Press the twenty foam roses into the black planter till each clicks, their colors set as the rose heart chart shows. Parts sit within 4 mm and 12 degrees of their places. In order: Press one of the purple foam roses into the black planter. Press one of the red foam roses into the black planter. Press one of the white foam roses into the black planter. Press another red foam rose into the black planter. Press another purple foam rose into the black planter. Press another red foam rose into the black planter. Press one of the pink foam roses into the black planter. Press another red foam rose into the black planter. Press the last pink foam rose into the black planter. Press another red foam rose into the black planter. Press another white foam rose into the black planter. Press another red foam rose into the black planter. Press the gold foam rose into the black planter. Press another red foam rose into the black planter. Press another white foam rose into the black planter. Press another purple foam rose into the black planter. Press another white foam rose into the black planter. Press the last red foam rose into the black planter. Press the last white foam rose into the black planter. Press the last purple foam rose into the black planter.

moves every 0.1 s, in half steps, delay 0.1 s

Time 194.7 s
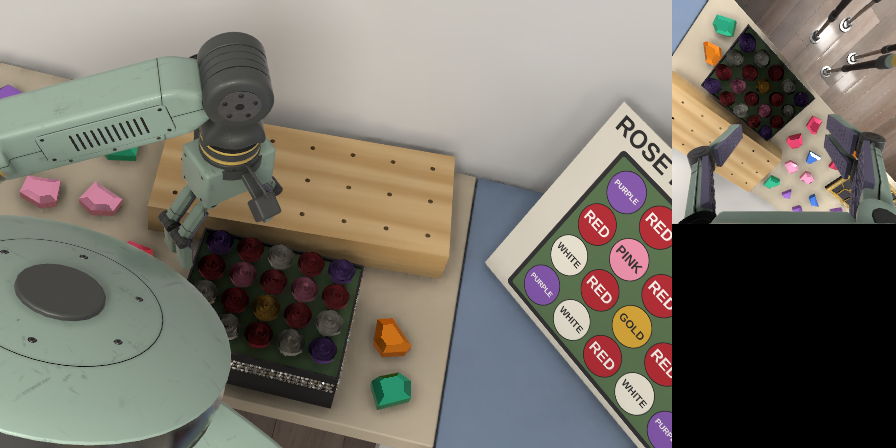C553 R506755437500600500417500444100e425727415

hold
R500500500
hold
hold
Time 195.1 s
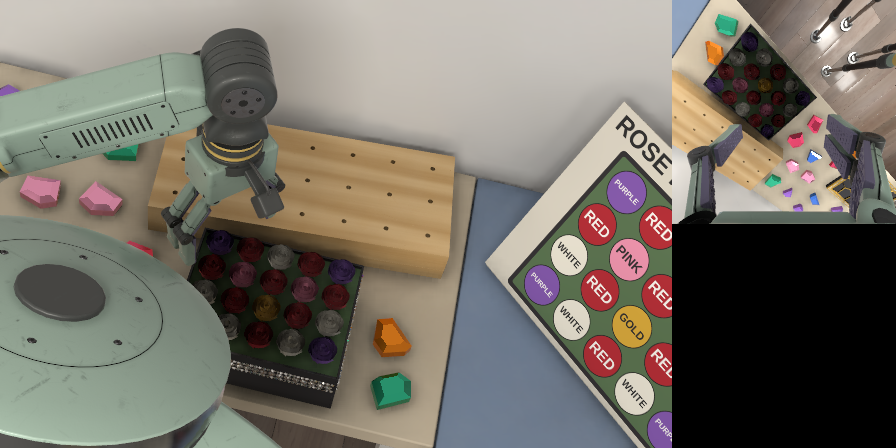C553 R506754438500600500417500444100e425726416

hold
hold
hold
hold
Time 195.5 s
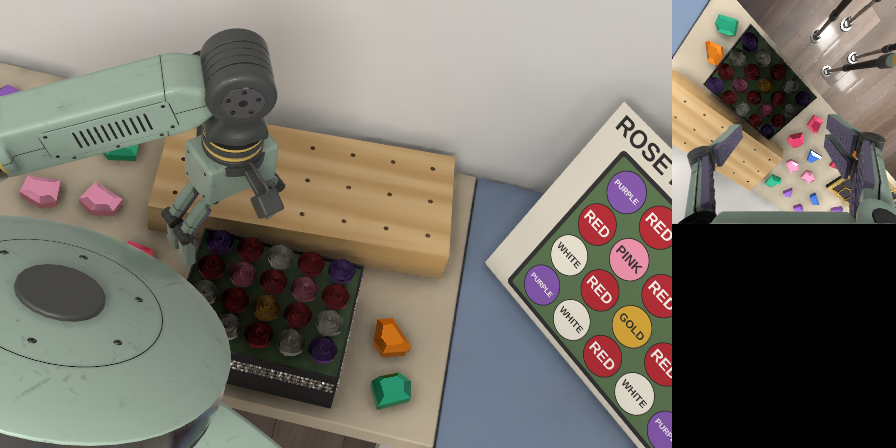C553 R506754438500600500417500444100e425726416

done
